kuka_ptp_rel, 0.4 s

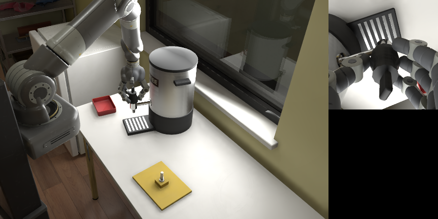R joints 7 56 28 98 -52 43 -97, 603 139 198, 0 0 -100, -65 76 0, 41, tips 0 -31 176, 30 21 177, 0 33 179, -30 21 177. Torso joints 929. Camera -319 -866 1163, 60 52 -61, 67 -74 3

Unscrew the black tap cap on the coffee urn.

PTP_REL {A1 -4.09, A2 -1.70, A3 -4.48, A4 1.74, A5 1.51, A6 -4.12, A7 16.02}
GRIP(52.3)
SET_thumb({thumb_x 0.0, thumb_y -8.2, thumb_z 0.3})
SET_index({index_x 0.0, index_y 10.3, index_z 1.2})
SET_middle({middle_x 0.0, middle_y 8.5, middle_z 0.1})
SET_ring({ring_x 0.0, ring_y 9.8, ring_z 0.8})
